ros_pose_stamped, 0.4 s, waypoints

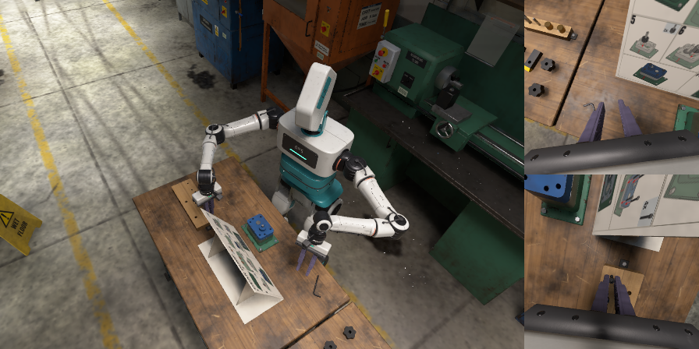R 555 -175 949, 0 0 -100, 99 -13 0, 12. L 488 341 999, 33 8 -94, 22 -98 0, 32. Base. Camera 1111 630 2310, -50 -44 -75, -69 72 4
right_pose: {position: {x: 0.5551, y: -0.1750, z: 0.9491}, orientation: {x: -0.752, y: -0.659, z: -0.001, w: 0.001}}
right_gripper: {position: 0.0122}
left_pose: {position: {x: 0.4876, y: 0.3409, z: 0.9994}, orientation: {x: -0.979, y: -0.109, z: -0.171, w: 0.021}}
left_gripper: {position: 0.0319}
base: {forward: 0.0000, left: 0.0000, turn_left: 0.000}

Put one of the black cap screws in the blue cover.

right_pose: {position: {x: 0.5394, y: -0.1450, z: 1.0473}, orientation: {x: -0.654, y: -0.756, z: -0.001, w: -0.001}}
right_gripper: {position: 0.0002}
left_pose: {position: {x: 0.4877, y: 0.3407, z: 0.9994}, orientation: {x: -0.979, y: -0.109, z: -0.171, w: 0.021}}
base: {forward: -0.0002, left: 0.0000, turn_left: 0.000}
